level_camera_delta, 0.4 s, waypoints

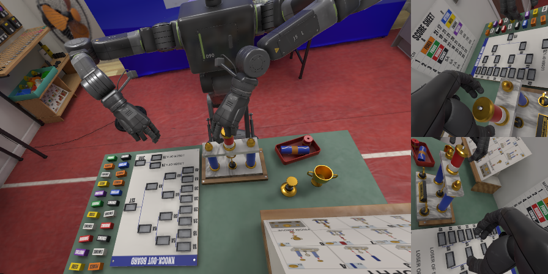R -292 509 409, 1 100 0, 76 -1 -64, 38, tips 15 20 124, 23 73 125, 6 73 125, -10 40 66, -21 39 59. L -20 497 381, 0 100 1, 71 -1 71, 58, tips 15 -10 124, 24 -83 125, 6 -83 125, -10 -40 66, -22 -39 60. Base. Camera 1641, -15 80 59, 98 18 0

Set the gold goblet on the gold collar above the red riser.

R500500500500500500499t500500500i500500500m500500500r500500500l500500499 L500470500500500500501t500500500i500499500m500500500r500500500l500500500
